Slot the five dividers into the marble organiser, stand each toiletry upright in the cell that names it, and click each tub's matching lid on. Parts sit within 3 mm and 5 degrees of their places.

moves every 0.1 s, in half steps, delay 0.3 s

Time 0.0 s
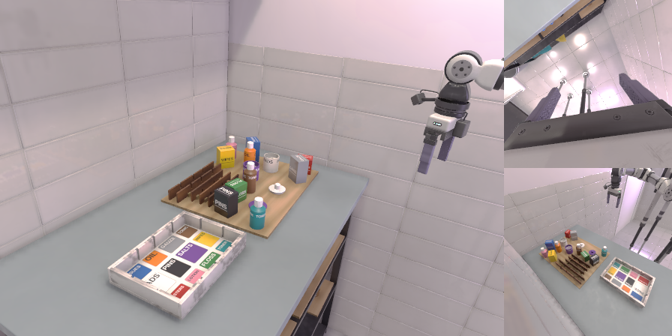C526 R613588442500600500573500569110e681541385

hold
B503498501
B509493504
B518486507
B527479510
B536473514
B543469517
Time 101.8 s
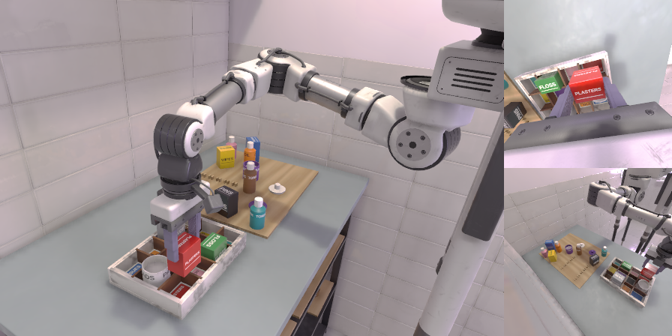C526 R470614384501600501452501412052e513540463

hold
hold
R501512502
R499526503
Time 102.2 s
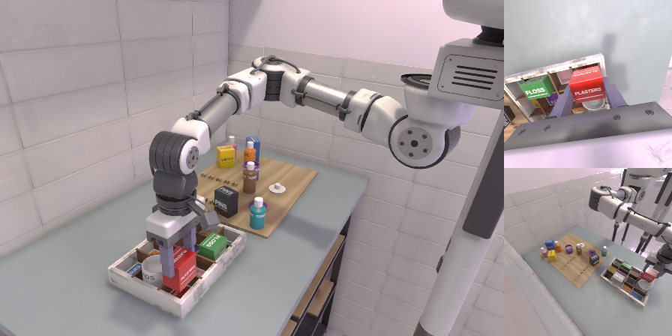C526 R469619383500600500454500411052e510544460

R498540501
R500546500
R502538499e496516498
R500522500501500502500e497502495
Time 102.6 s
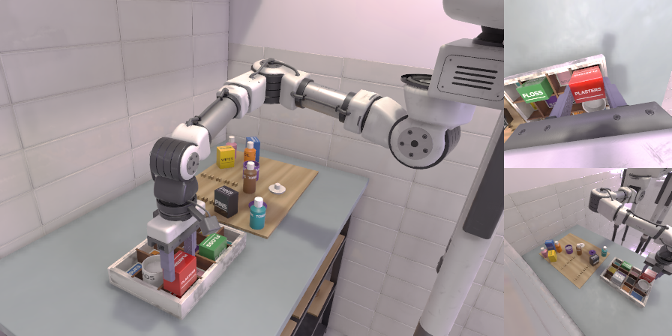C526 R469623383500600500454500411052e510546460

R500508500
R500502500
hold
hold
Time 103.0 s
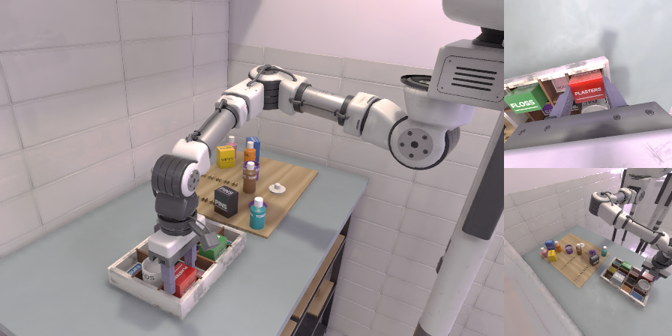C526 R469630383500600500454500411052e509549460

R500500500500500500512
hold
hold
hold
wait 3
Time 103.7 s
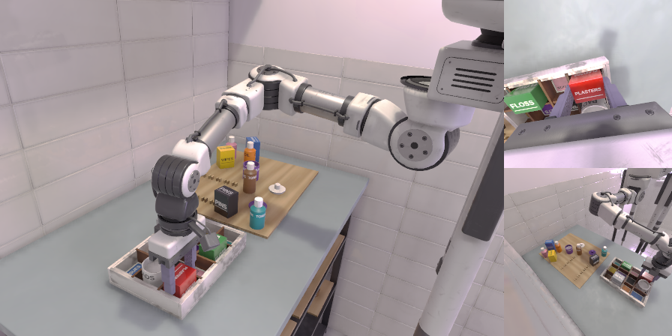C526 R469630383500600500454500411052e509549460

hold
R500470500
R503438505500502500500
R509420527500504500500e527456526
R515420554500508500500e544452544
R521432578500510500500e558462557
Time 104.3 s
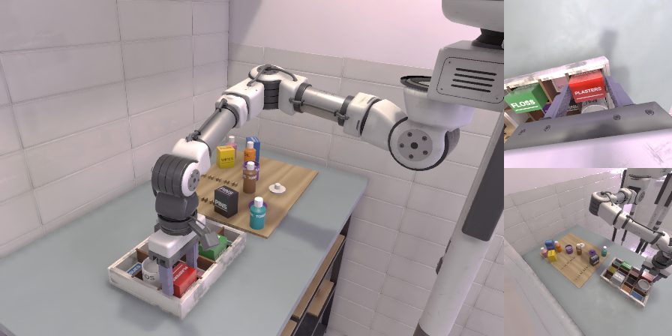C526 R469628383500600500454500411064e510548460

R525450592499510498500e573470567
R526466602499512498500e580478567
R527476604500512500500e581488562
R528482606502512499500e587490559
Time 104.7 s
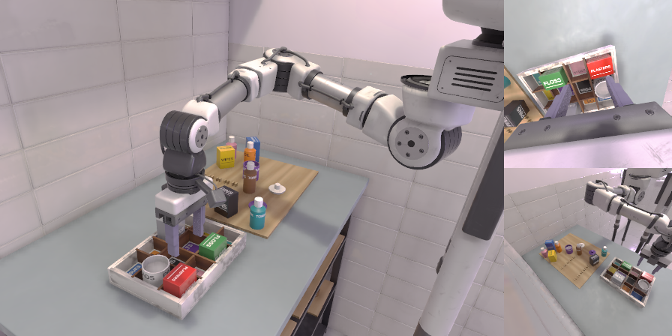C526 R472612393499600500449500414064e518539469

R529486608501512497500e587494551
R528490609500512500500e591494547
R528494609500512500500e590498541
R529496608502512499500e586502534
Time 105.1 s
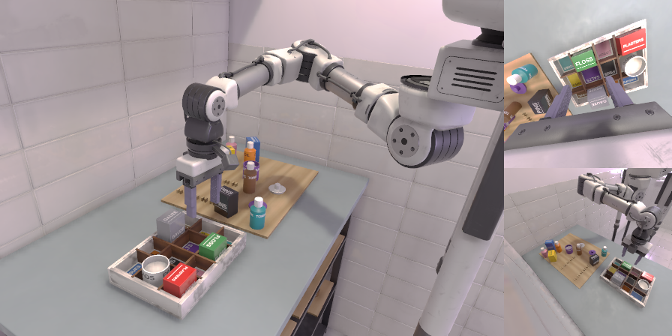C526 R478606415499600500442500419064e536536482

R529498608502512499500e582504527
R528500609500512500500e582504522
R528500609500512500500e579504517
R528502609500512500500e574506513
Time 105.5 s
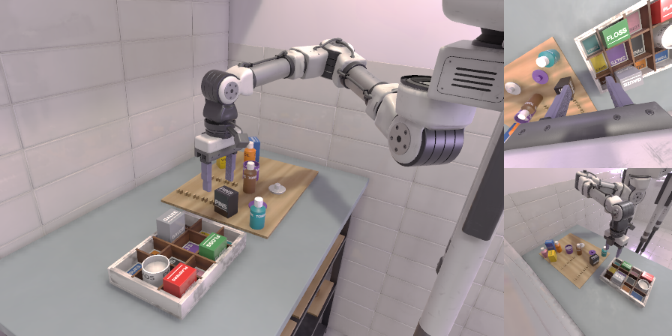C526 R485604438500600500435500424064e556536492

R529504608502512499500e568508510
R529508608502512499500e561510506
R529510608500512500500e558510504
R529514608500512500500e548514503
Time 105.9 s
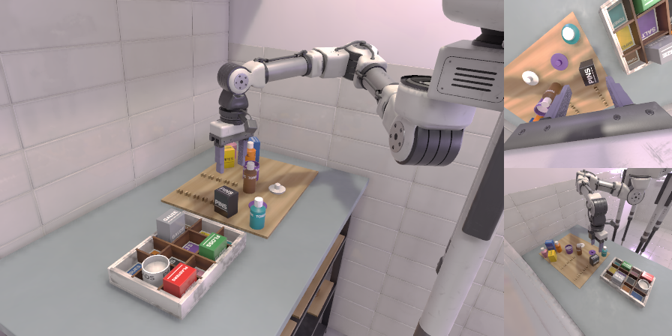C526 R491604461500600500428499430064e573537496

R528516606500510500500e540514502
R527524604502510499500e533518502
R526532602502512499500e524522502
R527548595500512500500e518532503
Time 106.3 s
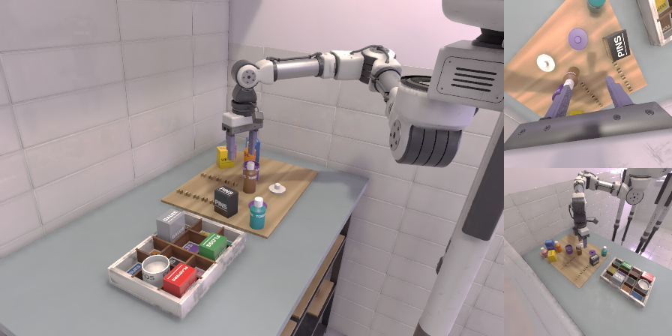C526 R497606485500600500422499437064e586539497

R523560581500510500500e514534504
R514560552503508501500e506532503
R506550522e499526503
R501530506e498512501
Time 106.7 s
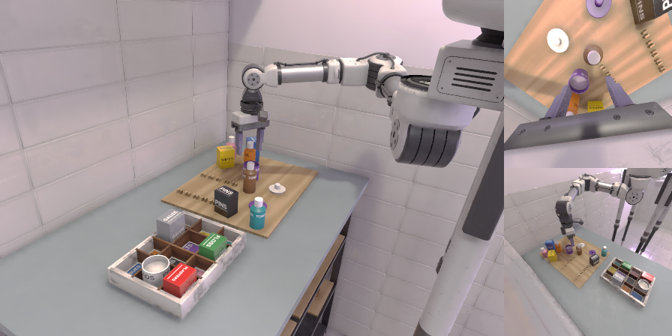C526 R503613506500600499418500443064e591545497

R500510500500500500500e500502500
hold
hold
R500516500
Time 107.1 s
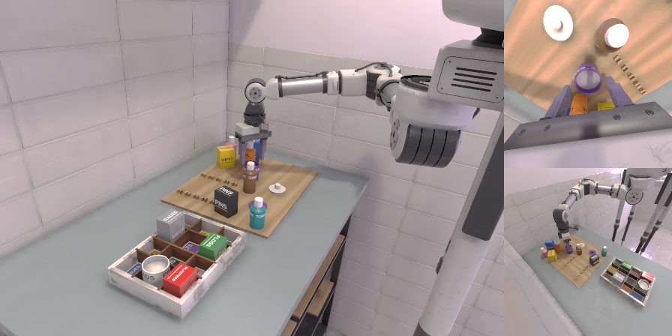C526 R505624513500600500416500446064e592550498

R500530500
R499532498
R499524498
R500514500
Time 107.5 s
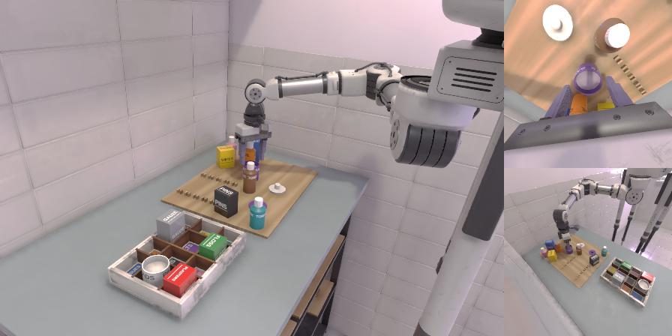C526 R505625513500600500416500446064e592551498

hold
hold
hold
R502500499500500500460
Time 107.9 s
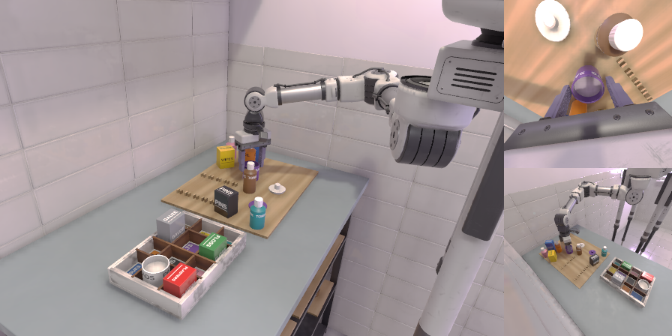C526 R505630513500600500416500446064e591554498

R502500499500500500460
R500500500500500500460
hold
hold
R500500500500500500490
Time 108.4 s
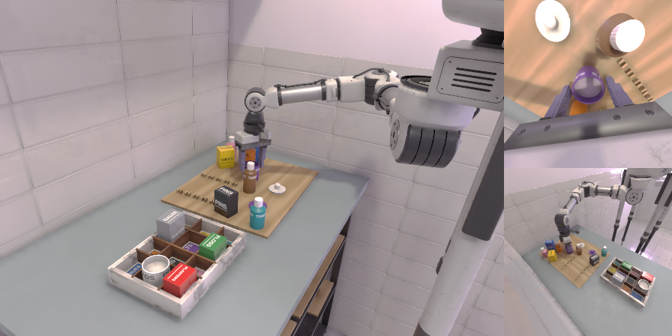C526 R505630513500600500416500446064e592554498

R500500500500500500490
R500500500500500500490
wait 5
R499470498
R498436497e505462497
R496408489e504448495
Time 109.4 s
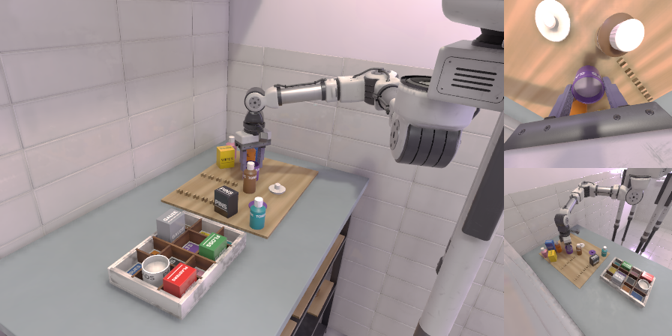C526 R505630513500600500416500446054e592554498

R492396477e499446494
R485396462e493446492
R479404447e491448492
R475416432e482454492
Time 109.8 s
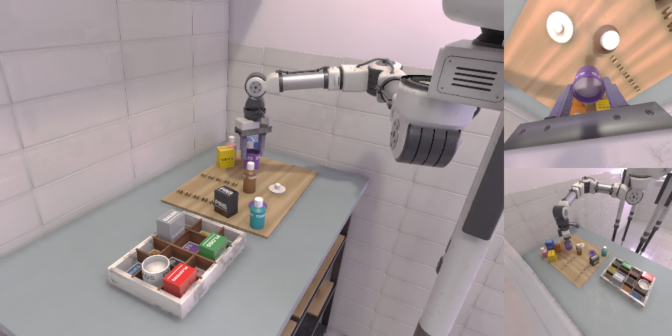C526 R505616511500600500416500446054e592547498

R472430419e477460492
R468446408e468466493
R465458403e461470492
R463470399e454472492
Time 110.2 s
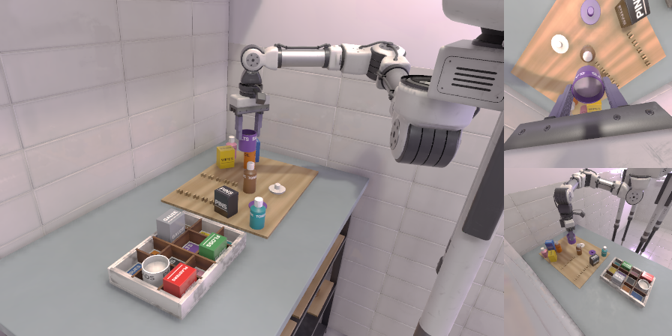C526 R500596499500600500416500446054e590536496

R464480396e449478492
R463488395e444480491
R463496395e435504496
R463502395e427524498
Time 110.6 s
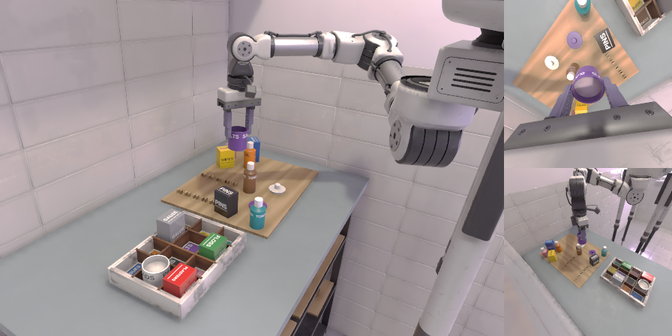C526 R493588478500600500416501446054e582529494

R462506393e423516491
R463512395e420502481
R465518395e422496476
R465528398e420502472
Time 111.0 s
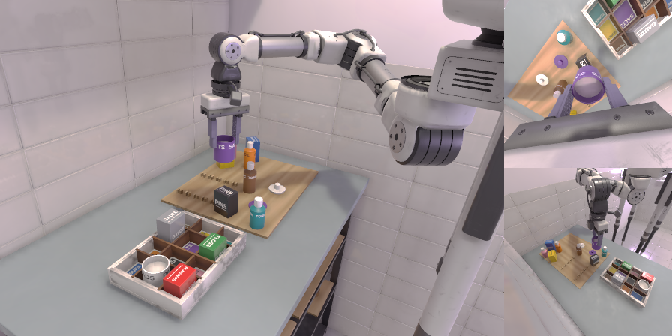C526 R484588455500600500416500446054e568530493

R465538403e420508470
R467554411e422520469
R472570419e428532470
R479586439e439538475
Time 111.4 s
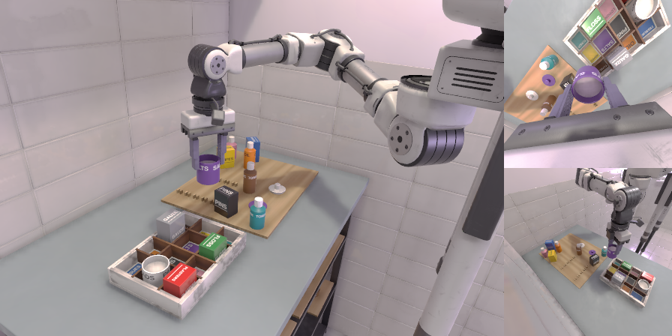C526 R477593433501600500416501446054e550530488

R485594458e456542484
R493580479e472542491
R496558493e487530498
R498530501
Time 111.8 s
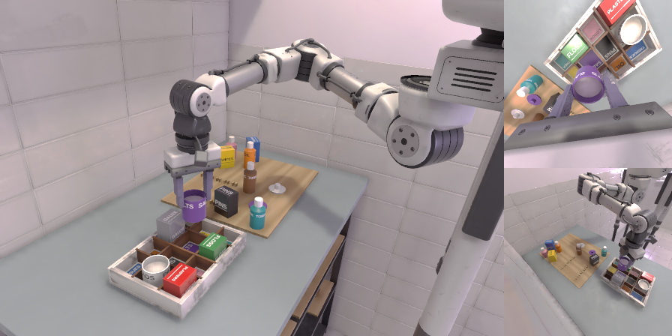C526 R471609418501600500416501446054e534536481

hold
hold
R500498500
R500500500
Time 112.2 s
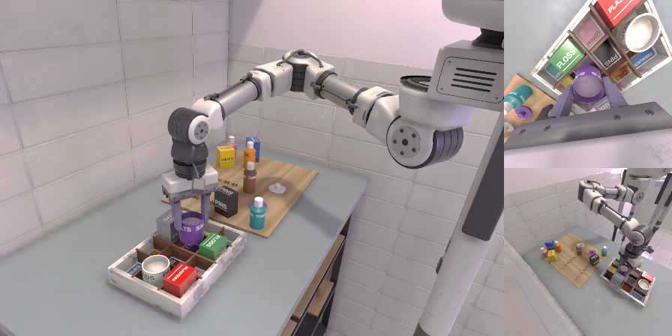C526 R470619416500600500416500446054e530542480

R500512500
R499526498
R499540498
R500544500
R500536500e495516499
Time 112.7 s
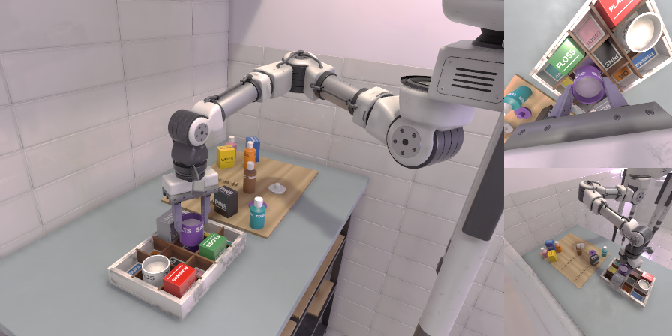C526 R470621416500600500416500446054e530543480

R500522500e497504499
hold
hold
hold
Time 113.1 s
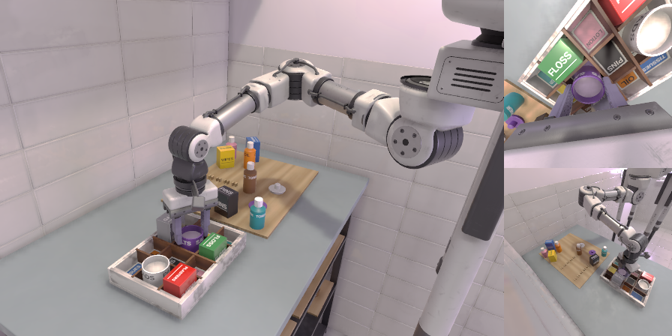C526 R470629416500600500416500446054e528548480

R502502499500500500510
hold
hold
hold
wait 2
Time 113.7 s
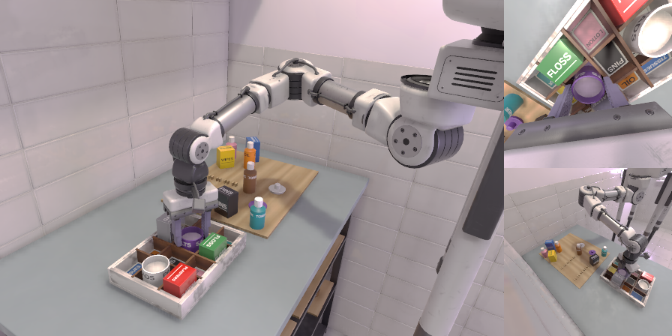C526 R470630416500600500416500446063e528547479

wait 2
R501470502
R500440504
R502418524500502500500e528456512
R506416547500504500500e543452519
R507426572e558462529
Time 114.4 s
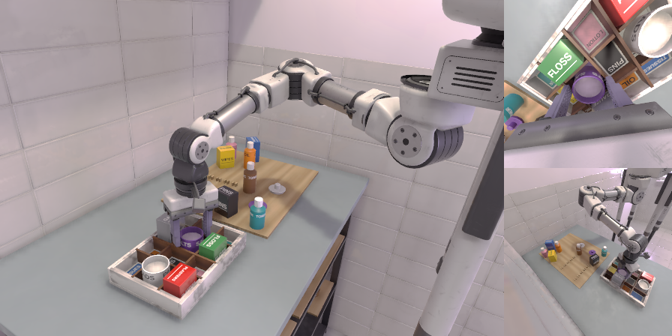C526 R470628416500600500416500446064e529547480

R508444590500502500500e565474532
R509460601500504500500e566484531
R510470605e564490528
R511480607500504500500e560496523
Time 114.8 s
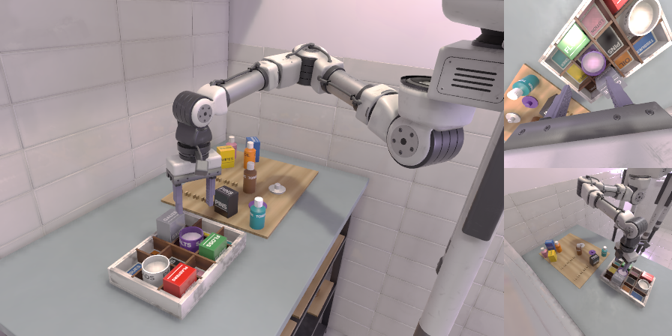C526 R471611425500600500415500448064e537538484

R512486609500504500500e556500521
R510490610500504500500e552504519
R510492610500504500500e546506515
R510496610502504499500e542506513
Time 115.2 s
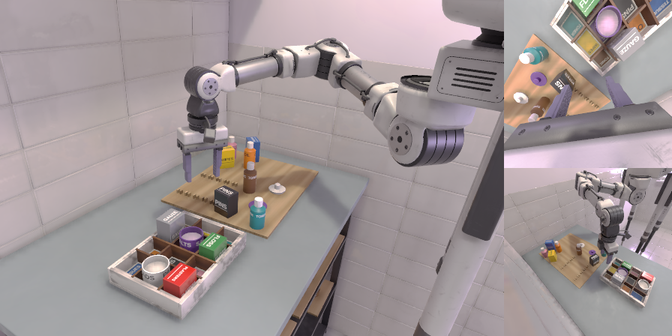C526 R473604447499600500413499450064e552535490

R510500610502504499500e536510511
R510502610502504499500e528512509
R510502610500504500500e525508507
R512504609500504500500e522510506
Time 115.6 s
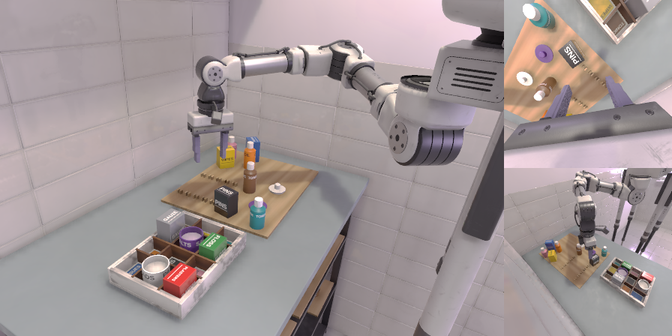C526 R476602471500600500412499453064e562537494

R512506609501504502500e515512505
R509510608503504501500e505516504
R509514608502504499500e497516502
R511520607500504500500e492520502
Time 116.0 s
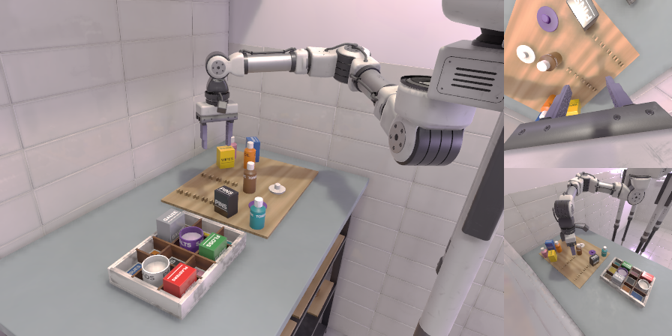C526 R478603494500600499411500455064e567539495

R510526605e485526502
R508540599503504501500e479530500
R508552586
R505554557
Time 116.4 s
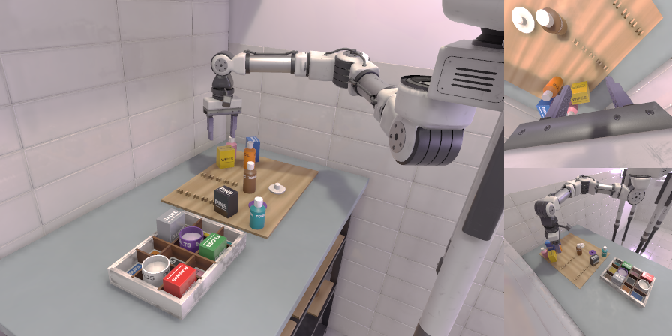C526 R480606517500600499409500458064e567543496

R502548527
R500528507
R498510501
R499500498500502500500
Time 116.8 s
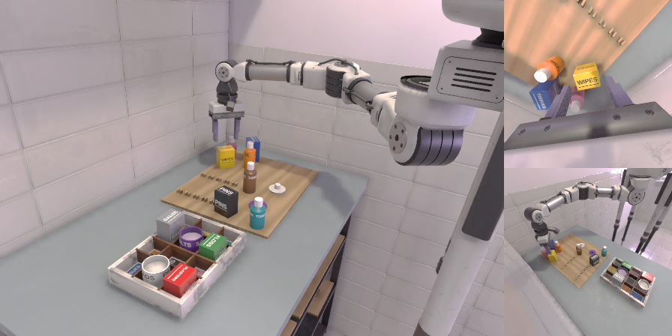C526 R482615535500600500409500459064e563550496

R499500498
hold
R500504500
R500522500
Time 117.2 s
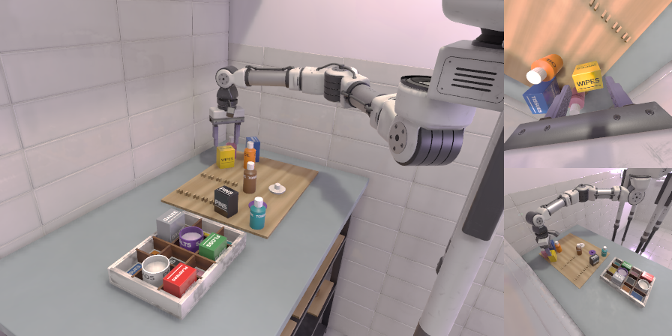C526 R482619536500600500408500460064e562553496

R500542500
R498548501e493520500
R499538503
R500522500
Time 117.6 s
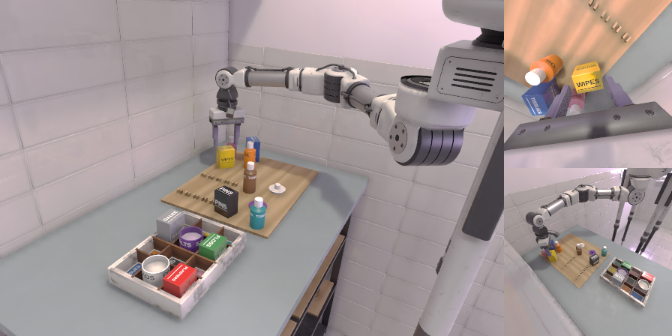C526 R482621536500600500408500460064e562554496

hold
hold
hold
R500498500500500500460
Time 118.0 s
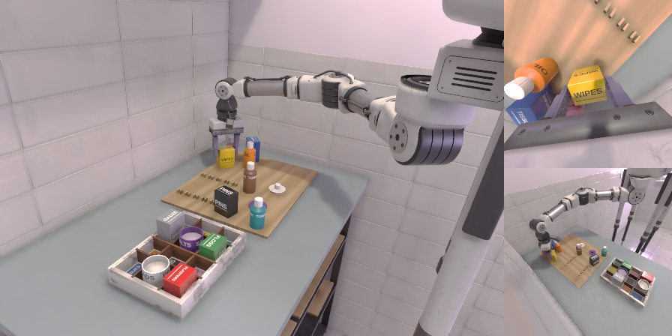C526 R482629536500600500408500460064e561557496

R500500500500500500460
R500500500500500500460
hold
R500500500500500500490
R500500500500500500490
R500500500500500500490
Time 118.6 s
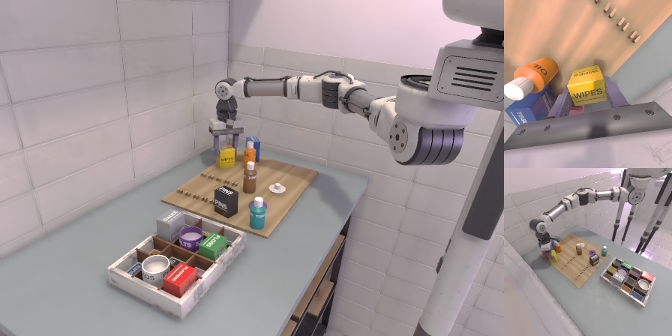C526 R482629536500600500408500460054e561557496

R500500500500500500490
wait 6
R501470497500502500500
R500438493500506500500
R499414475500510500500e514450501
R497410455500514500500e516440500
R496418433499520498500
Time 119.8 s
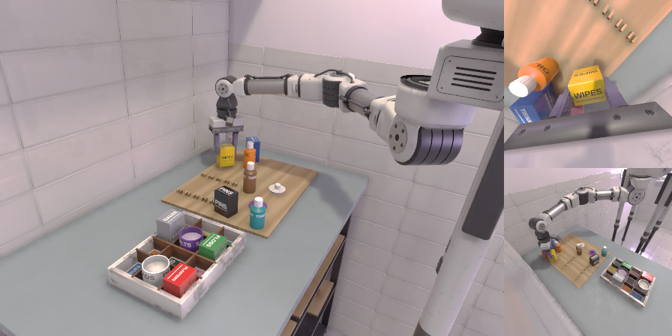C526 R482625536499600500408500461053e562556496

R495432415499522498500
R497450403499522498500
R496464396498524501500e519464496
R496474392498524501500e509466495
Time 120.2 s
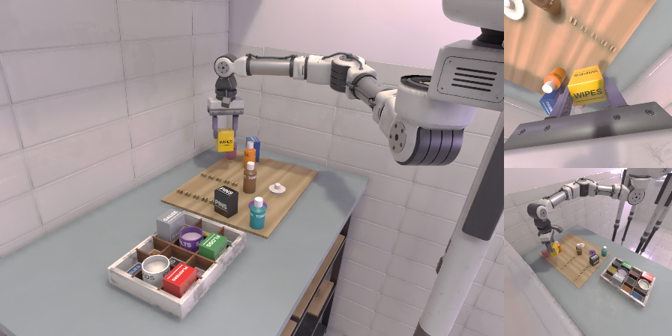C526 R482607525500600501404500473053e566545496

R496480392499524498500e503472494
R495488387499524498500e494478494
R495494387498524501500e489478493
R494498388498524501500e484482493
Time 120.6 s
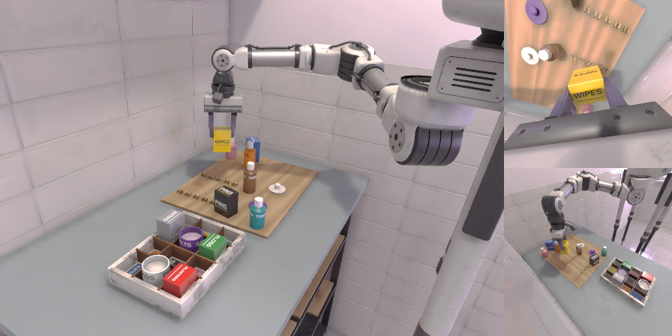C526 R481600503500600501401500490053e570537495

R494500388498524501500e476484491
R494504388499524498500e471484489
R496508389499524498500e465484488
R496510389500524500500e460486486
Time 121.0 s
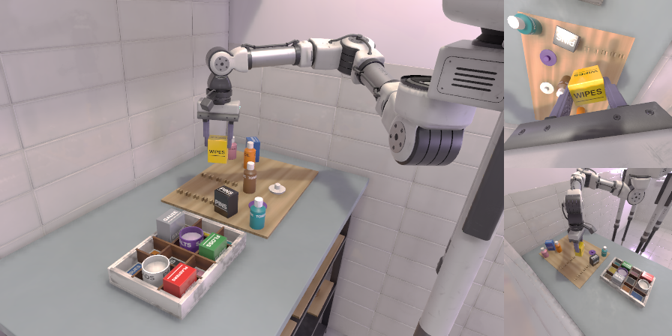C526 R479598479500600501400500508053e568533494

R495516390498524501500e453490483
R494524393498524501500e446500482
R496534396499524498500e441530490
R496550405500522500500e439544491
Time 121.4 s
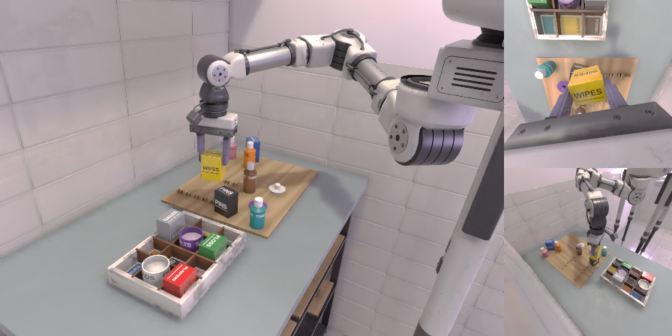C526 R478600455500600501403500525053e560529491

R496564421500520500500e444538486
R497564451498514501500e462528490
R500552479498508501500
R501528495
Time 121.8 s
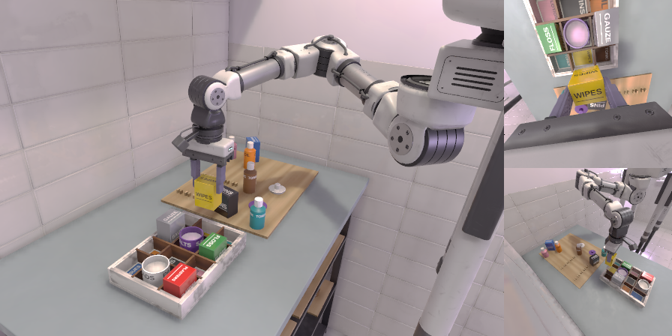C526 R477609434500600501409500541053e548533488

R500508500
hold
hold
R500512500
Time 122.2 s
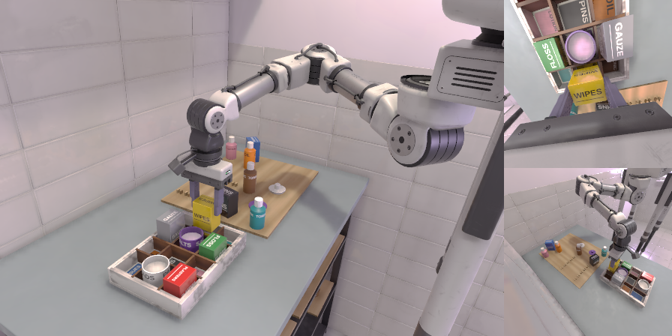C526 R477618429500600500411500546053e542538487

R500526500
R500540500
R498544501
R500536500
R500522500e494506497
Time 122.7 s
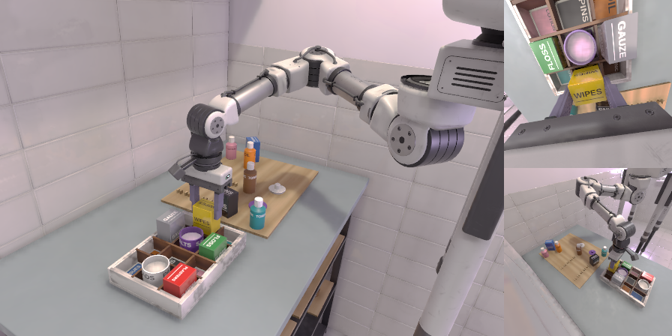C526 R477622429500600500411500546053e542540487

hold
R500502500
hold
hold
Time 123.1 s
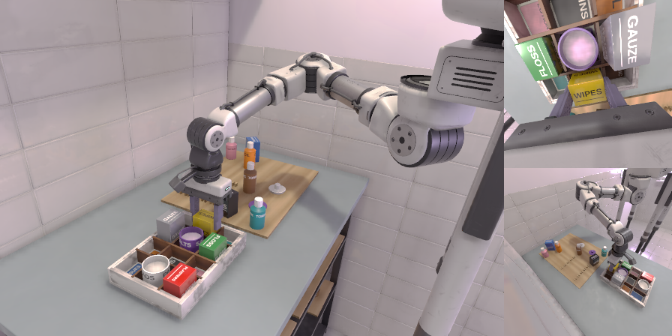C526 R477629429500600500411500546053e540544487

R500500500500500500511
hold
hold
hold
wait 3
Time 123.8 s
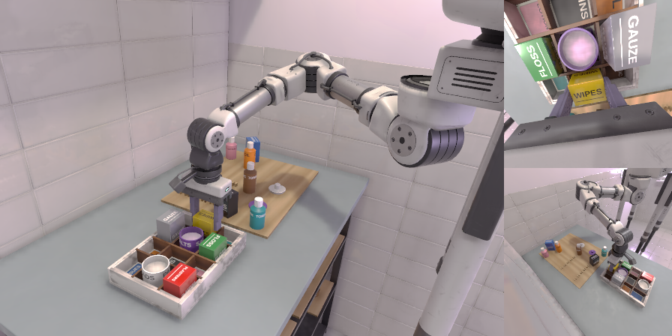C526 R477629429500600500411500546058e540544487

hold
R500474500
R501446502
R505426513500504500500e522458501
R511422531499508498500
R518438556499512498500
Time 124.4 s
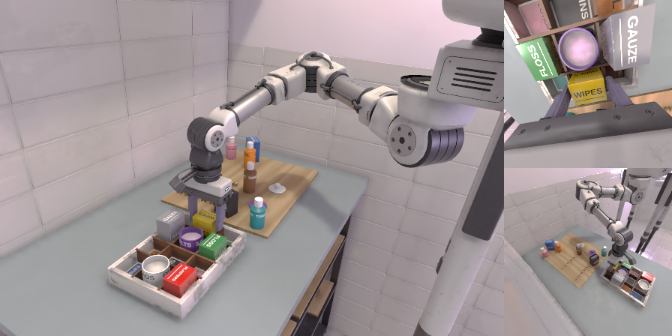C526 R477627429500600500411500546064e541543487

R525464576500516500500e565480520
R529486587500516500500e570490522
R528502590500516500500e569496520
R526522586500516500500
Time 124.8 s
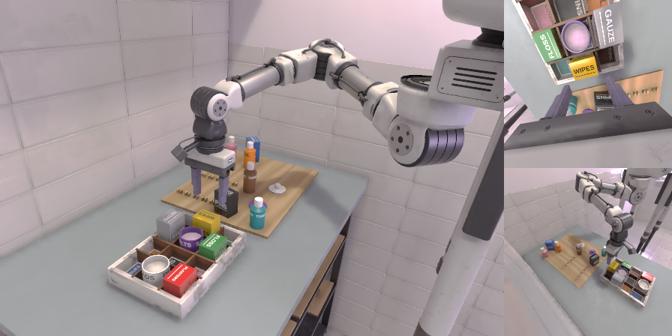C526 R479612436500600500414500551064e549535489

R522540575502514499500
R515546547501510497500
R507542521
R501526506500502500500
